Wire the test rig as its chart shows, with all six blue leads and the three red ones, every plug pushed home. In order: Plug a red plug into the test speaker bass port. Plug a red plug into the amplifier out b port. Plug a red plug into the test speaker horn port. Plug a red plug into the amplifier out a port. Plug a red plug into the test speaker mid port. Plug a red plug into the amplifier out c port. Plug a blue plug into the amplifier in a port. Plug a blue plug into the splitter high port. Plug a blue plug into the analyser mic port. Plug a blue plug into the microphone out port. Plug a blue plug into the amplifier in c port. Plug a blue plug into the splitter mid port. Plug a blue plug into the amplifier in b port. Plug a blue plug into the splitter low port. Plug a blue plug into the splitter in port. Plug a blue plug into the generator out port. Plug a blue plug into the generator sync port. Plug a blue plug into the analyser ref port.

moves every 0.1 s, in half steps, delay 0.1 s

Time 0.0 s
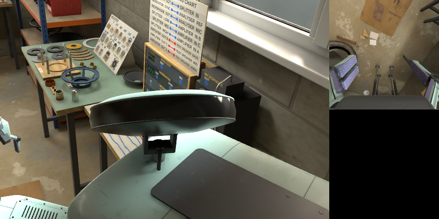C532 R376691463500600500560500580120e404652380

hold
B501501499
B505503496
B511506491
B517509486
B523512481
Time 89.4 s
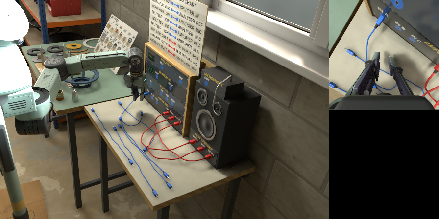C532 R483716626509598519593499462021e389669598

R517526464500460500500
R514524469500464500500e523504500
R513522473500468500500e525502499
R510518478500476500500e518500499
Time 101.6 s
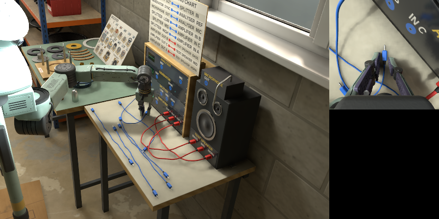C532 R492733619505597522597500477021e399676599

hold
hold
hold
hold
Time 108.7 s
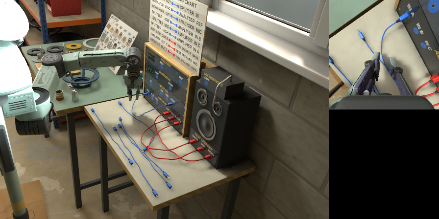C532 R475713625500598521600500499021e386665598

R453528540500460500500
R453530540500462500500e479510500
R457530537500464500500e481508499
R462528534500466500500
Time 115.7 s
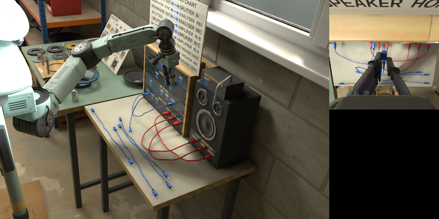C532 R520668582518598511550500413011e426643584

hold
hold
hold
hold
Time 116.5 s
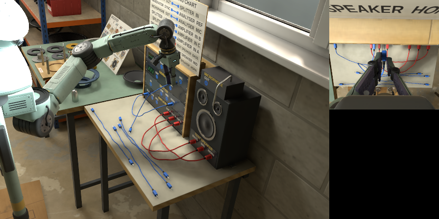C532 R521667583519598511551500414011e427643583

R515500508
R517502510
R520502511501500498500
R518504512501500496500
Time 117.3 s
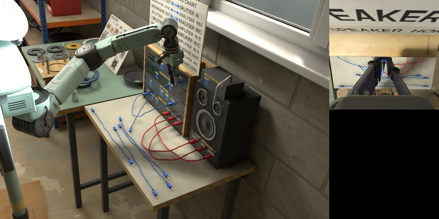C532 R525667586518598511551500414011e431644582

R505502503
R500500500502500499500
R499500498
R500500500500500500500
hold
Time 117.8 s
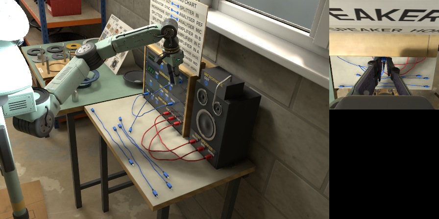C532 R525667585518598511551501414011e431644582

R500500500
R500500500500500500510
hold
hold
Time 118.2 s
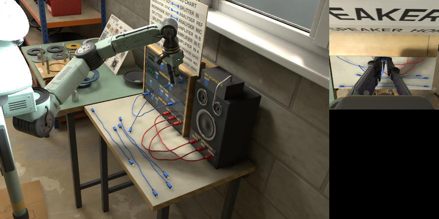C532 R525667585519598511551500414012e431644582

hold
R498498499
R487486491
R473474485e476480503
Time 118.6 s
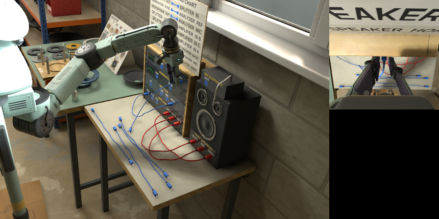C532 R524667585519598511551500414021e430644582

R460476482500508500500
R456492485500518500500
R460514493498528501500
R465528500499534502500
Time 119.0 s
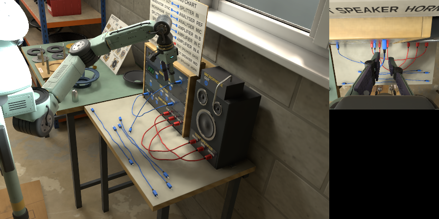C532 R517663582520597510546500411021e424642584

R468536503501538502500
R471536502500538500500
R470536502500540500500e463530523
R470536504498540501500
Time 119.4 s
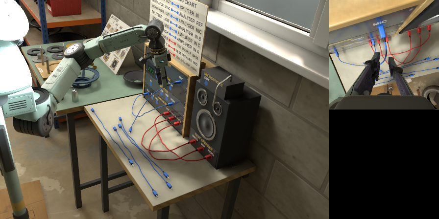C532 R510670582521598505521501402021e416649590

R472536504499538502500
R474538503501538502500
R473538501500540500500
R471538502500540500500e466520512
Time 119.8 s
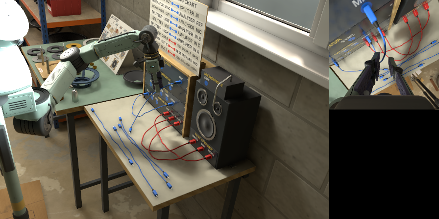C532 R505677583521598499493501400021e410656594

R471538502501538502500e460502507
R472538504501538502500e467510507
R474538503498538501500e474526510
R474540503498538501500e478538510
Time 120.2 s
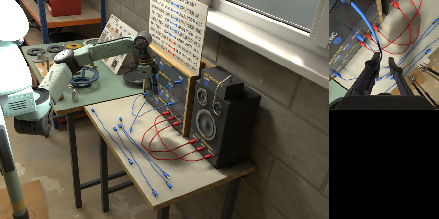C532 R499685583520598494465501406021e403659596

R474540503500538500500e482540509
R476538503500538500500e483534507
R476540503501540502500
R476540503501540502500
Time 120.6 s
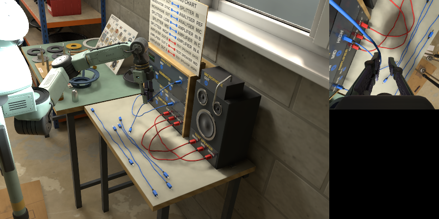C532 R493694584518598488441501420021e398667598

R478540502500538500500
R476540503500538500500e476514503
R475540501500538500500e475496501
R476540503501538502500e482506501
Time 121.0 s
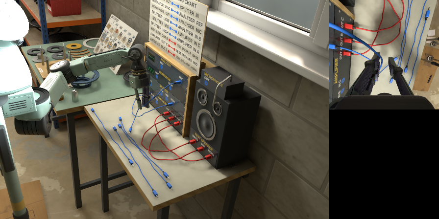C532 R488702584513598483420501440021e395673599

R478542502500538500500e486522502
R478542502500538500500
R478540502500538500500
R478540502501538502500
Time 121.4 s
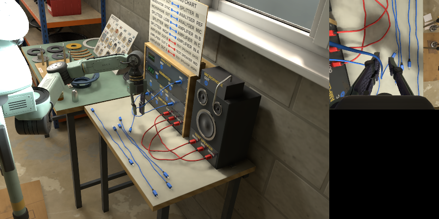C532 R483711585508598481407501464021e391676599

R478542502501538502500e490512501
R480540502500538500500e484490501
R480536504502534499500e485492500
R484530502502528499500e490504501
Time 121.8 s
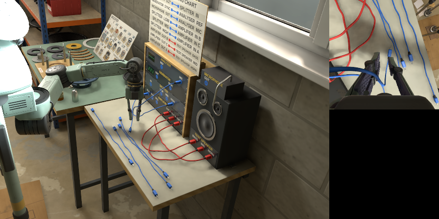C532 R479720585502598479400500492021e389679599

R488524501500522500500e494510500
R492514502500514500500
R496506501500508500500
hold
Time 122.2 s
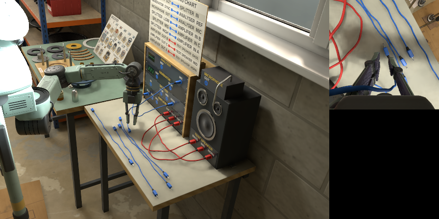C532 R476725585499598480400501508021e388680599

hold
R500500500
R500498500500498500500
R504482505500492500500
R508462512500486500500
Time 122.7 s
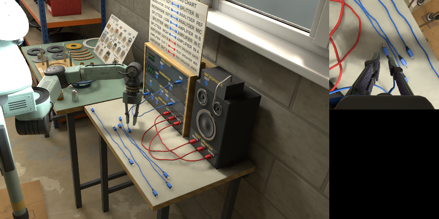C532 R476725585499598480400501509021e388680599

R513440517498480501500
R514426521498474501500e512458499
R515420525501470502500e511430495
R516418527501468502500e506416490
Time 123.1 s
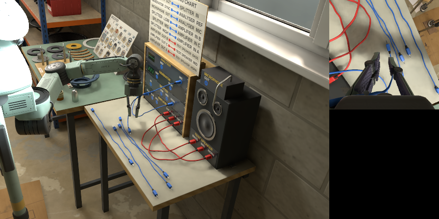C532 R478714589501598479400500496021e389674599

R515426523500472500500e506434490
R512434520499474498500e506454492
R510452514500480500500
R505468511500488500500
